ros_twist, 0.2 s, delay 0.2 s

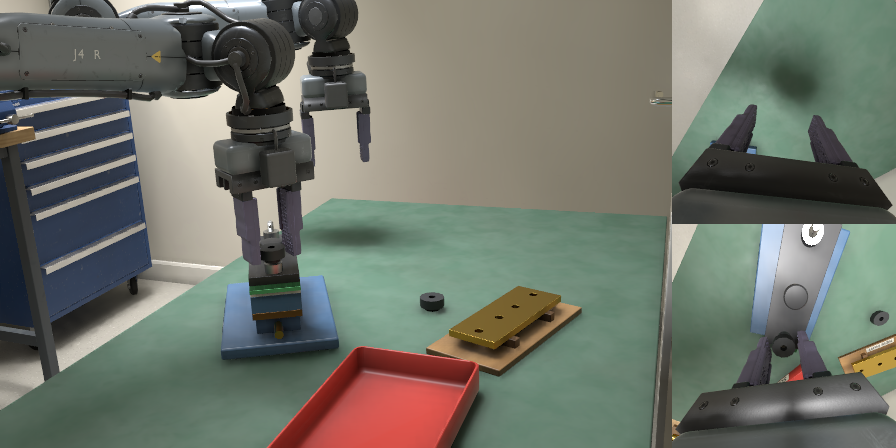R 260 -117 975, 0 0 -100, 92 39 0, 38. L 374 220 1002, 0 0 -100, 100 0 0, 72. Base. Camera 258 -910 1237, 9 95 -29, 99 -11 -6

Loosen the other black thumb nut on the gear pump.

right_twist: {linear: {x: 0.000, y: 0.000, z: 0.000}, angular: {x: 0.01, y: 0.00, z: -2.08}}
right_gripper: {position: 0.038}
left_twist: {linear: {x: 0.000, y: 0.000, z: 0.000}, angular: {x: 0.00, y: 0.00, z: 0.00}}
left_gripper: {position: 0.072}
cmd_vel: {linear: {x: 0.000, y: 0.000}, angular: {z: 0.00}}
